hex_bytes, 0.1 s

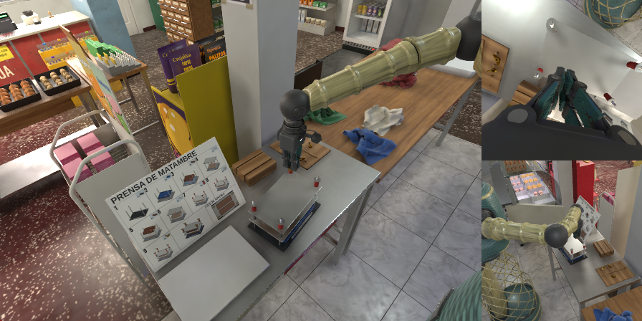R 124 636 643, 1 100 0, -59 0 -81, 3. Base. Camera 1722, -5 69 73, 100 8 0

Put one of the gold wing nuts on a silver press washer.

86D91D7D77FB7F283DFFF800800800
